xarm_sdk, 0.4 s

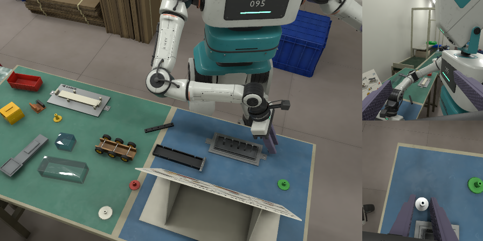R 442 70 29, 18 41 -89, 91 -41 0, 30. L 288 245 482, -10 -99 -10, -98 8 20, 128. Camera 1033 -309 982, -61 5 -79, 7 100 1
right.set_servo_cartesian([441.8, 70.5, 29.1, -179.9, -26.9, 65.8])
right.set_gripper_position(199)
left.set_servo_cartesian([288.4, 245.3, 481.9, 115.5, -77.2, -30.6])
left.set_gripper_position(850)

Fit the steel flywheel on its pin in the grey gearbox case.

right.set_servo_cartesian([441.8, 70.5, 32.1, -180.0, -26.9, 65.8])
left.set_servo_cartesian([288.2, 245.3, 482.1, 115.4, -77.2, -30.6])
